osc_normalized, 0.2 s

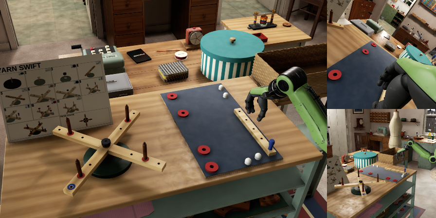R 583 -226 195, 0 3 -100, 96 -29 -1, 34, tips 15 22 125, 23 71 125, 6 72 125, -10 41 66. Base. Camera 44 643 947, 61 -51 -60, -63 -77 1

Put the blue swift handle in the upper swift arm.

[-0.001, -0.007, 0.000, 0.000, 0.000, 0.000, 0.29, 0.000, 0.000, 0.000, 0.000, 0.000, 0.000, 0.000, 0.000, 0.000, 0.000, 0.000, 0.000, -0.003, 0.000, -0.124]
